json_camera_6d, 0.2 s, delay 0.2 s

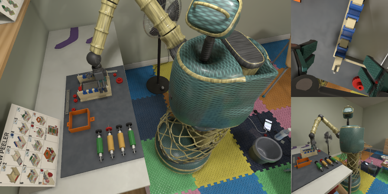R -298 -75 1193, 7 69 72, -22 -70 68, 103. Base. Camera 1012, -4 -59 -81
{"arm": {"position": [-0.298, -0.075, 1.193], "rotation": [-0.972, 0.207, -0.108, -0.224, -0.696, 0.682], "gripper": 0.103}, "base": [0.000, 0.000, 0.000]}

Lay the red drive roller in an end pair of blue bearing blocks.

{"arm": {"position": [-0.298, -0.080, 1.187], "rotation": [-0.972, 0.208, -0.107, -0.224, -0.697, 0.681], "gripper": 0.103}, "base": [0.000, 0.000, 0.000]}
